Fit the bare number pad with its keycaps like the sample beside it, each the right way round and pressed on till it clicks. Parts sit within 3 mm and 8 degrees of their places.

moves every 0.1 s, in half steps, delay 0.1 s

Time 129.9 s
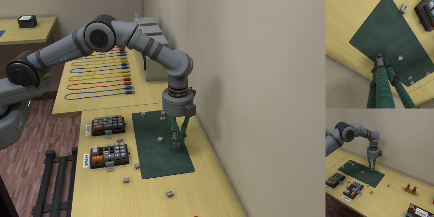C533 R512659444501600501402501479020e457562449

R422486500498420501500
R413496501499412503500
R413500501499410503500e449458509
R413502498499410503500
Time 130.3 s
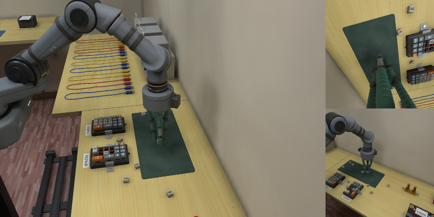C533 R494658444501600501435501424020e445550450

R415500500499410503500
R415500500499410503500
R413500498499410503500
R413500501499410503500
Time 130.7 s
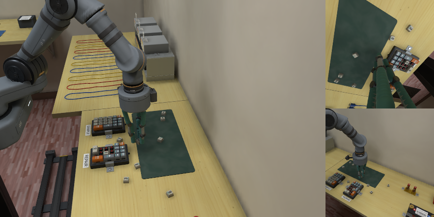C533 R475658444501600501497501400020e434541451

R415502500499412503500
R425504500499420503500
R435508498499432503500
R455510500499454503500
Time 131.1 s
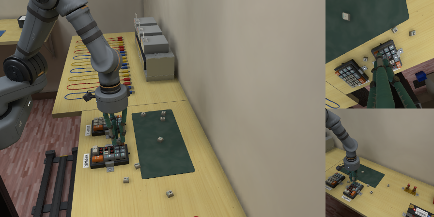C533 R458659443501600501555500416020e426536451

R477508501498474501500
R490504499498488501500
R497502499
hold
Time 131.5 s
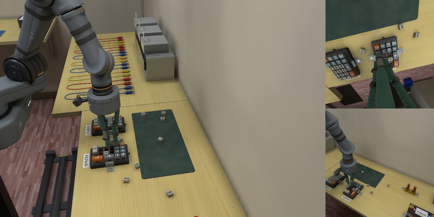C533 R455660443500600500565500424020e425535451

hold
R500502500
R498504501500498500500
R498506501
R501508502
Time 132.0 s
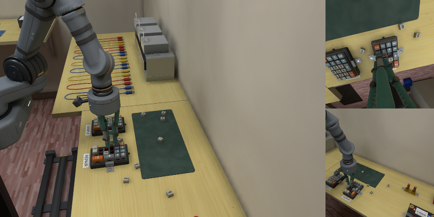C533 R454660443500600500565500424020e425536451

R501508502
R500506500
R499504498
hold
